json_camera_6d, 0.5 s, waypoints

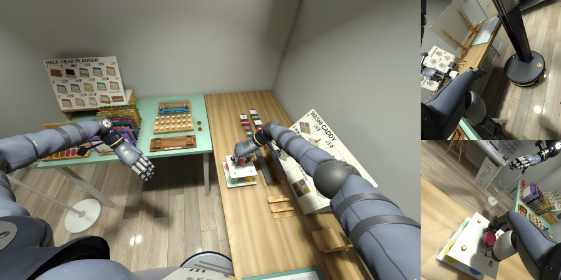R 151 108 793, 0 65 76, -99 12 -11, 32, tips 15 21 124, 24 67 126, 6 68 126, -10 40 66, -21 39 60. L -325 130 712, 0 64 77, -83 -43 36, 96, tips 15 34 108, 21 -127 110, 4 -128 111, -12 -128 107, -30 -123 86. Base. Head 12 50. Camera 799, 0 -64 -77
{"right": {"position": [0.151, 0.108, 0.793], "rotation": [0.164, 0.752, -0.638, -0.986, 0.124, -0.108], "gripper": 0.032, "thumb": [0.015, 0.021, 0.124], "index": [0.024, 0.067, 0.126], "middle": [0.006, 0.068, 0.126], "ring": [-0.010, 0.040, 0.066], "little": [-0.021, 0.039, 0.060]}, "left": {"position": [-0.325, 0.130, 0.712], "rotation": [-0.564, 0.633, -0.530, -0.826, -0.433, 0.362], "gripper": 0.096, "thumb": [0.015, 0.034, 0.108], "index": [0.021, -0.127, 0.110], "middle": [0.004, -0.128, 0.111], "ring": [-0.012, -0.128, 0.107], "little": [-0.030, -0.123, 0.086]}, "base": [0.000, 0.000, 0.000], "head": [0.208, 0.872]}

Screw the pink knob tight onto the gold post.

{"right": {"position": [0.152, 0.108, 0.793], "rotation": [0.163, 0.752, -0.638, -0.987, 0.124, -0.105], "gripper": 0.012, "thumb": [0.016, 0.037, 0.121], "index": [0.023, 0.059, 0.123], "middle": [0.006, 0.060, 0.122], "ring": [-0.010, 0.040, 0.062], "little": [-0.020, 0.040, 0.056]}, "left": {"position": [-0.325, 0.130, 0.712], "rotation": [-0.564, 0.633, -0.530, -0.826, -0.433, 0.362], "gripper": 0.096, "thumb": [0.015, 0.034, 0.109], "index": [0.021, -0.127, 0.110], "middle": [0.004, -0.128, 0.111], "ring": [-0.012, -0.129, 0.107], "little": [-0.029, -0.123, 0.087]}, "base": [0.000, 0.000, 0.000], "head": [0.208, 0.872]}
